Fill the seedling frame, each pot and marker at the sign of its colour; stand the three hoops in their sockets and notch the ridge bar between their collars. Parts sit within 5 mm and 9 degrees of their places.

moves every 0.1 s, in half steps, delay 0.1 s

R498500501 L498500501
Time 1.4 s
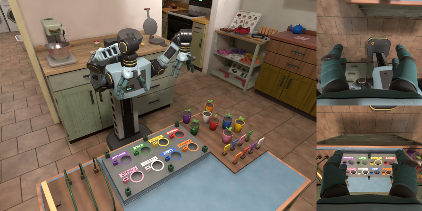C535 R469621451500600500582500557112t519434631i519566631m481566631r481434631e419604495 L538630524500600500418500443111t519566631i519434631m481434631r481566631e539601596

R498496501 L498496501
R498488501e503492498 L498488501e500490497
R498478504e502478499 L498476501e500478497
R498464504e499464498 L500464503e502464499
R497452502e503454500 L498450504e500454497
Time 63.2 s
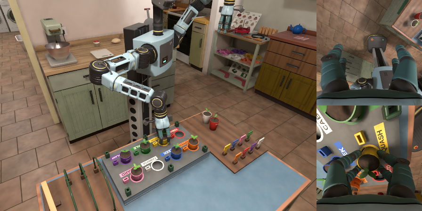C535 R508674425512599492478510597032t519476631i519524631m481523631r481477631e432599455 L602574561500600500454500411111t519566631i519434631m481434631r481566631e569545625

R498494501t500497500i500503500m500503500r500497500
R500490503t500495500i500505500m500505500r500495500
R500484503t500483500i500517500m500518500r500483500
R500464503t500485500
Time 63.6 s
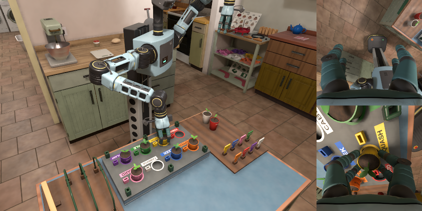C535 R508673425512599492478510597040t519472631i519528631m481527631r481473631e432599455 L602574561500600500454500411111t519566631i519434631m481434631r481566631e569545625

R504444505500498500500t500490500i500511500m500512500r500489500e494506505
R519422516500488503500t500498500
R538414532500474503500i500501500m500501500
R557422545499462506500
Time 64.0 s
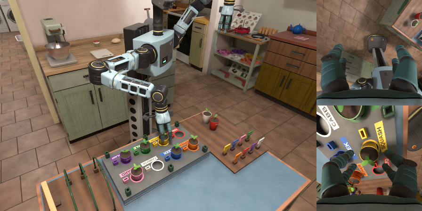C535 R509665426512599492475510596065t519459631i519541631m481540631r481460631e431600456 L602574561500600500454500411111t519566631i519434631m481434631r481566631e569545625

R571438555499452506500
R576458561499450506500
R579472561501448504500
R576482561501448504500
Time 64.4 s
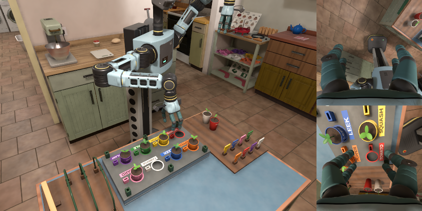C535 R520655434510599494452510587065t519459631i519541631m481540631r481460631e438600451 L602574561500600500454500411111t519566631i519434631m481434631r481566631e569545625

R575488559501446504500
R574492558499446506500
R571494557499446506500
R571496557498448504500
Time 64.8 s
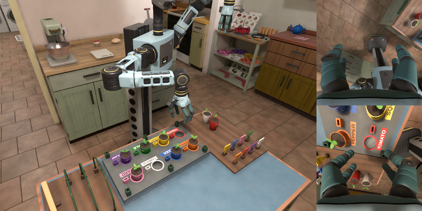C535 R533653444508600497426507567065t519459631i519541631m481540631r481460631e453601443 L602574561500600500454500411111t519566631i519434631m481434631r481566631e569545625

R570498556500448503500
R570500556500448503500
R570500556501446504500e592500483
R571502557499446506500e597498487
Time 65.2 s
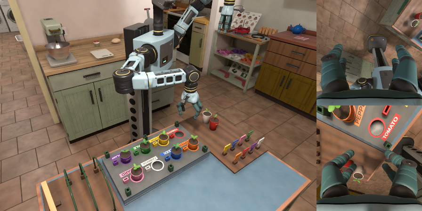C535 R543653451506600499412506547065t519459631i519541631m481540631r481460631e463602440 L602574561500600500454500411111t519566631i519434631m481434631r481566631e569545625

R574502558499446506500
R575504559498448504500
R579504561500448503500
R581506565500448503500
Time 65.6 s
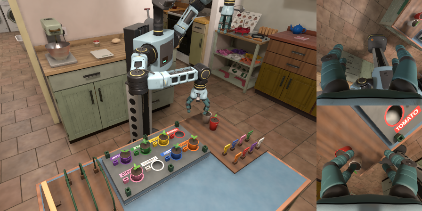C535 R556654461502600500401502516065t519459631i519541631m481540631r481460631e482602439 L602574561500600500454500411111t519566631i519434631m481434631r481566631e568545626

R584510568500448503500
R580520563500456503500
R570526556500464503500
R548522539
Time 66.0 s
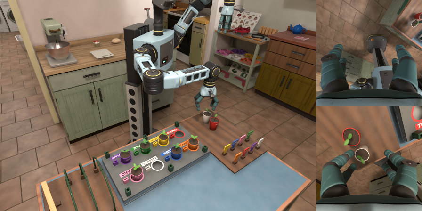C535 R569657471500600500400500491065t519459631i519541631m481540631r481460631e498604442 L602574562500600500454500411111t519566631i519434631m481434631r481566631e568545626

R524514522500488500500
hold
hold
hold
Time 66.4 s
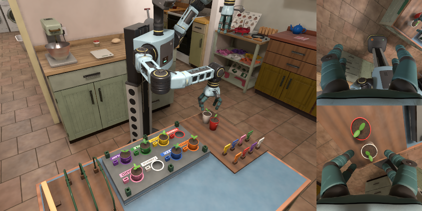C535 R573659474500600500401499485065t519459631i519541631m481540631r481460631e502604443 L602574562500600500454500411111t519566631i519434631m481434631r481566631e568545626

hold
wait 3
R497498500
hold
hold
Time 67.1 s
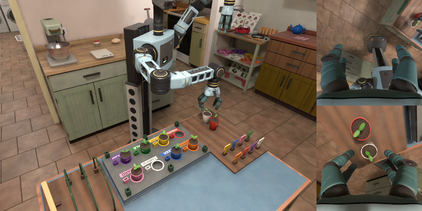C535 R572659473500600500401500485065t519459631i519541631m481540631r481460631e502604443 L602574562500600500454500411111t519566631i519434631m481434631r481566631e568545626

hold
R498520501t500505500i500495500m500495500r500505500
R500542503
R498564504t500505500
R498570504t500505500i500495500m500495500r500505500
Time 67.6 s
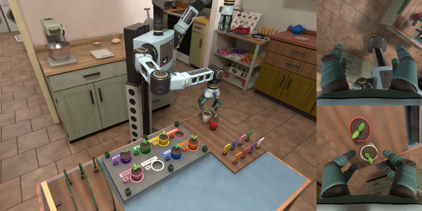C535 R573663473500600500401500486056t519464631i519537631m481537631r481463631e502606443 L602574562500600500454500411111t519566631i519434631m481434631r481566631e568545626

R497564502t500505500i500495500m500495500r500505500
R497550502t500505500i500495500m500495500r500505500
R498532501t500505500i500495500m500495500r500505500
Rt500505500i500495500m500495500r500505500
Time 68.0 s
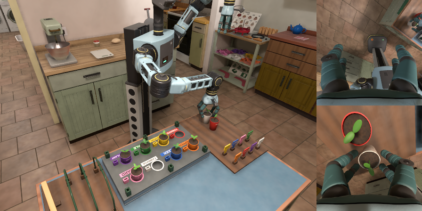C535 R572672474500600500401500485047t519469631i519532631m481532631r481468631e502609444 L602574562500600500454500411111t519566631i519434631m481434631r481566631e568545626

Rt500505500i500495500m500495500r500505500
Rt500505500i500495500m500495500r500505500
Rt500505500i500494500m500495500r500505500
Rt500505500i500494500m500494500r500506500
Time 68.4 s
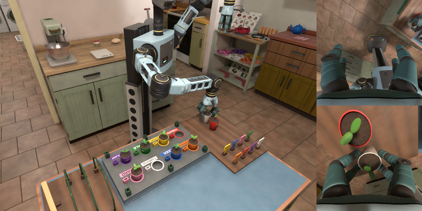C535 R573673474500600500401500485036t519475631i519527631m481527631r481473631e503610444 L602574562500600500454500411111t519566631i519434631m481434631r481566631e568545626

R498494501t499500500i500498500m500494500r500506500
R497470500t500501499i500498499m500498499r500502499e498482497
R494440495t500505499i500493498m500494498r500506498
R480406480500496500500t500508498i500489497m500490497r500510497
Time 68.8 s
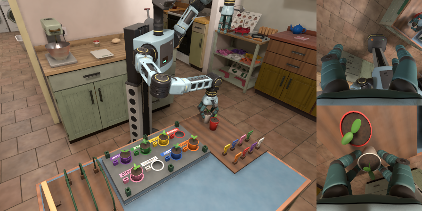C535 R572670473500600500401500486032t519476631i519525631m481525631r481476631e502608444 L602574562500600500454500411111t519566631i519434631m481434631r481566631e568545626

R465390461500494500500
R443396435500490500500i500488497m500489497r500511497
R425414413500490500500t500508498i500487497m500488497r500512497
R411440397500488500500i500486496m500486496r500513496
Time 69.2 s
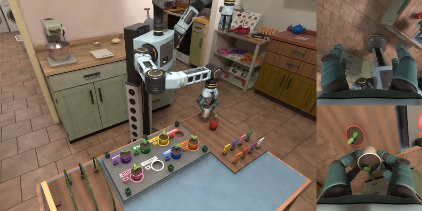C535 R567656467501600500402501482030t519477631i519524631m481524631r481477631e497603441 L602574562500600500454500411111t519566631i519434631m481434631r481566631e568545626

R404460387501488502500
R398474383501486502500m500487496
R397480382500486503500
R396480383498486501500
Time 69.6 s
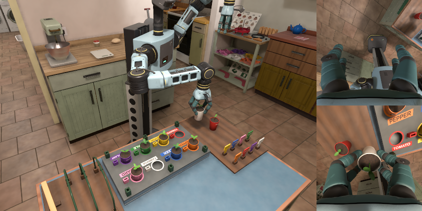C535 R553649450501600501403501476030t519478631i519524631m481523631r481477631e479601438 L602574561500600500454500411111t519566631i519434631m481434631r481566631e568545626

R396482383498486501500
R396482383498486501500
R397482382498486501500
R397482382498486501500
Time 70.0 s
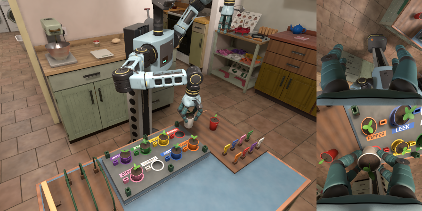C535 R535646429501600500405501467030t519478631i519524631m481523631r481477631e459601441 L602574561500600500454500411111t519566631i519434631m481434631r481566631e569545626

R397484382498486501500
R397490382498488501500
R398498383498488501500
R400512385498488501500
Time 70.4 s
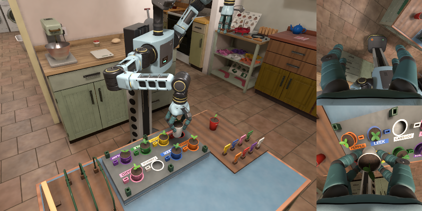C535 R521645412501600500408501462030t519478631i519524631m481523631r481477631e452600443 L602574561500600500454500411111t519566631i519434631m481434631r481566631e569545626

R402530388498488501500
R410558400498488501500
R424580415498490501500
R445592441498492501500
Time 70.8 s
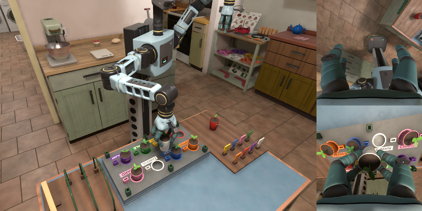C535 R507650395501600501410501456030t519478631i519524631m481523631r481477631e449600445 L602574561500600500454500411111t519566631i519434631m481434631r481566631e569545626

R467588465
R484564485496496501500
hold
hold
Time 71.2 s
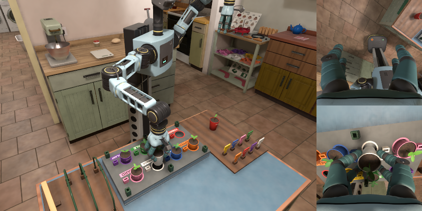C535 R501663389500600501412500453030t519478631i519524631m481523631r481477631e449601444 L602574561500600500454500411111t519566631i519434631m481434631r481566631e569545626

Rt499507498i500488497m500489497r500511497
R498500501500500500500t499506499i500491498m500492498r500509498
R498498501
R500498503
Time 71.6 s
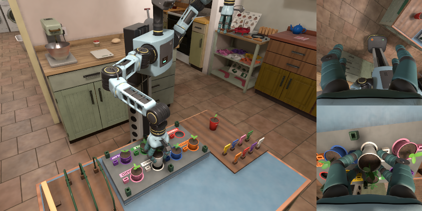C535 R501664388500600500412500453030t519477631i519524631m481524631r481477631e449601445 L602574561500600500454500411111t519566631i519434631m481434631r481566631e569545626

R500500503t500506498i500490497
R500512503
R498528501
R498542501
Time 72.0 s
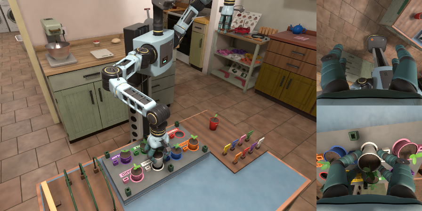C535 R501665388500600500412500453030t519477631i519524631m481524631r481477631e449601444 L602574561500600500454500411111t519566631i519434631m481434631r481566631e569545626

R498548501
R498542504m500490497r500510497
R498532504t500507498i500488497m500489497r500511497
Rt500508498i500487496m500487496r500512496
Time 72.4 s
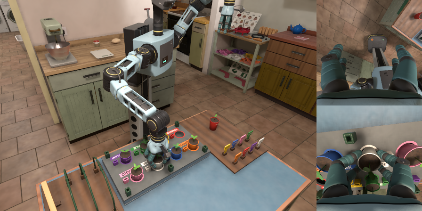C535 R501672388500600500412500453030t519477631i519524631m481524631r481477631e450602444 L602574561500600500454500411111t519566631i519434631m481434631r481566631e569545626

R500508503
hold
Rt499506499i500491498m500491498r500509498
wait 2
R500498503t500503499i500495499m500495499r500505499
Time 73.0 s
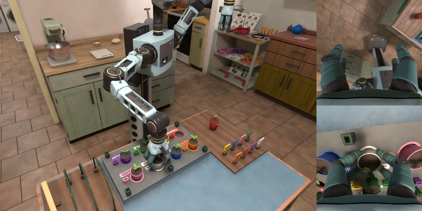C535 R501674388500600500412500453031t519477631i519524631m481524631r481477631e450602444 L602574561500600500454500411111t519566631i519434631m481434631r481566631e569545626

Rt501500500i500499500m500499500r500500499
R500496503t500498500i500502500m500502500r500498500
R500494503t500496500i500504500m500504500r500496500
R500490503t500489500i500510500m500510500r500490500
R500484503t500482500i500516500m500518500r500483500
R500464503t500487500i500513500m500513500r500487500
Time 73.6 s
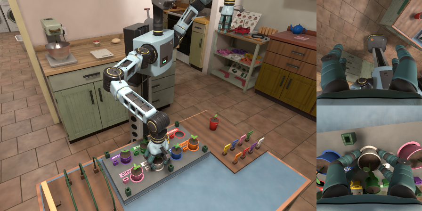C535 R501674388500600500412500453040t519472631i519528631m481528631r481473631e450602444 L602574561500600500454500411111t519566631i519434631m481434631r481566631e569545625

R502442506i500508500
R516416518
R533400533
R560402555
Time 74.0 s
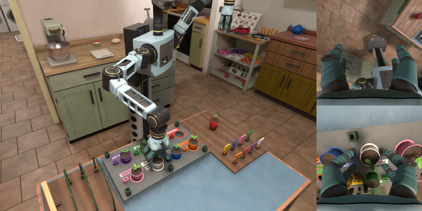C535 R501667389500600500412500453065t519459631i519540631m481540631r481460631e449601444 L602574561500600500454500411111t519566631i519434631m481434631r481566631e569545626

R581418575
R597444590
R606464599
R611480605
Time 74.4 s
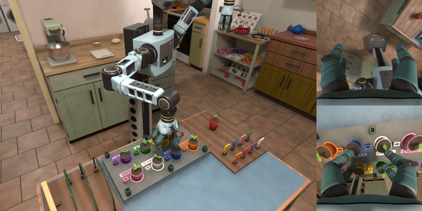C535 R514652400500600499412500453065t519459631i519541631m481541631r481460631e452601443 L602574561500600500454500411111t519566631i519434631m481434631r481566631e569545625

R612490607
R613496606
R612502604e576508479
R612504604e586506482
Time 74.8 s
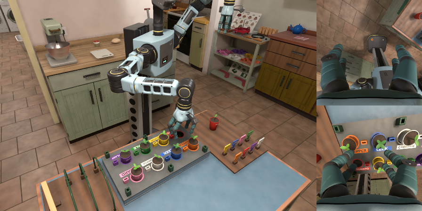C535 R530651414500600499412499453065t519459631i519541631m481541631r481460631e458602441 L602574561500600500454500411111t519566631i519434631m481434631r481566631e569545625

R611504605
R612504607
R612506607
R613508606
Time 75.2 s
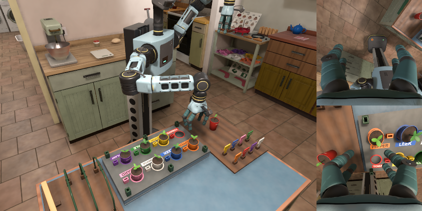C535 R550652432499600500412499453065t519459631i519541631m481541631r481460631e476604438 L602574561500600500454500411111t519566631i519434631m481434631r481566631e569545626

R612510604
R612514604
R607518600
R592526589
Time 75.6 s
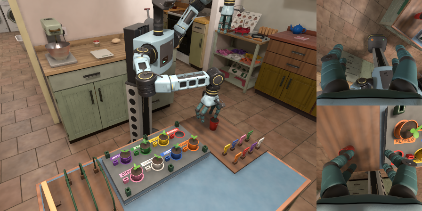C535 R566653446499600500412499453065t519459631i519541631m481541631r481460631e490605440 L602574561500600500454500411111t519566631i519434631m481434631r481566631e568545626

R574530572
R546524546
R523514525
hold
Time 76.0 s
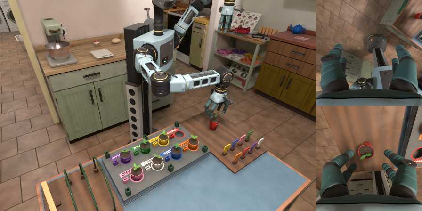C535 R579658459499600500412499453065t519459631i519541631m481541631r481460631e505608445 L602574562500600500454500411111t519566631i519434631m481434631r481566631e568545626

hold
hold
hold
R498520501t499505500i500496500m500495500r500505500
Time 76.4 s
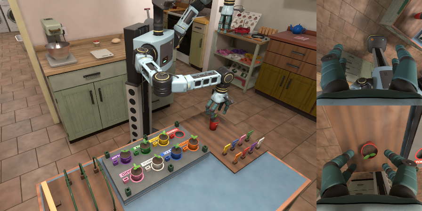C535 R580658459500600500412500453065t519459631i519541631m481541631r481460631e505608445 L602574562500600500454500411111t519566631i519434631m481434631r481566631e568545626

R498542501
R497562500t500505500i500496500r500505500
R497570500t500505500i500495500m500495500r500505500
R497562502t500505500i500495500m500495500r500505500e502516503
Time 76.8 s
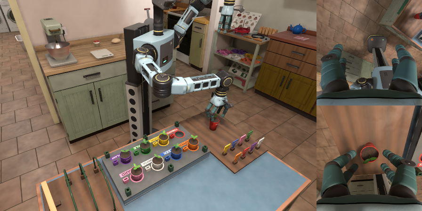C535 R580665459500600500412500453056t519464631i519537631m481536631r481464631e505610445 L602574562500600500454500411111t519566631i519434631m481434631r481566631e568545626

R497550502t500505500i500495500m500495500r500505500
R497530502t500505500i500495500m500495500r500505500
Rt500505500i500495500m500495500r500505500
Rt500505500i500494500m500495500r500505500
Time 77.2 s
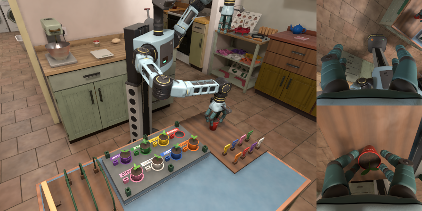C535 R580673459500600500412500453043t519471631i519531632m481530631r481470631e505612445 L602574562500600500454500411111t519566631i519434631m481434631r481566631e568545626

Rt500505500i500494500m500494500r500505500
R498500501t500505500i500494500m500494500r500505500
Rt500505500i500494500m500494500r500505500
R497496500t500500499i500499500m500499500r500505500
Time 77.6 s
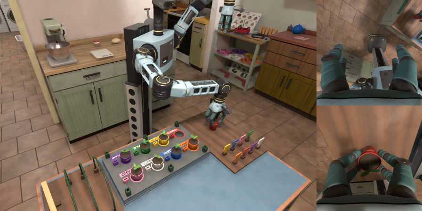C535 R580673459500600500412500453034t519476631i519526632m481525632r481476631e505612445 L602574562500600500454500411111t519566631i519434631m481434631r481566631e568545626

R489476498t500502499i500497499m500498499r500501499
R474454492t500505499i500492498m500492498r500506499
R442442481t500509498i500487496m500487496r500510497
R408444465t500507498i500489497m500489497
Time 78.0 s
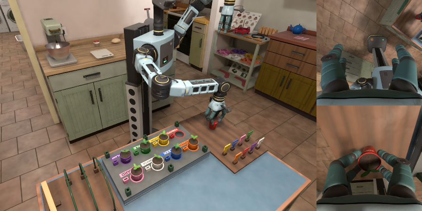C535 R578669458500600500412500453032t519476631i519525631m481524631r481477631e503611444 L602574562500600500454500411111t519566631i519434631m481434631r481566631e568545626

R381456455t500508498i500488497m500489497r500511497
R367466448t500508498i500487497m500488497r500512497
R361476447t500509498i500486496m500486496r500513496
R358482447
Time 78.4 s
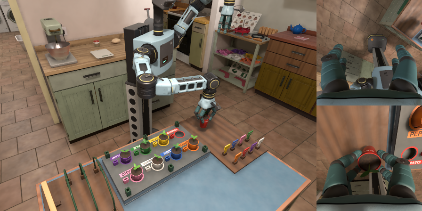C535 R561663452501600500412501453031t519477631i519524631m481523631r481477631e487608440 L602574562500600500454500411111t519566631i519434631m481434631r481566631e568545626

R359488449
R365494450
R384508458
R408518468
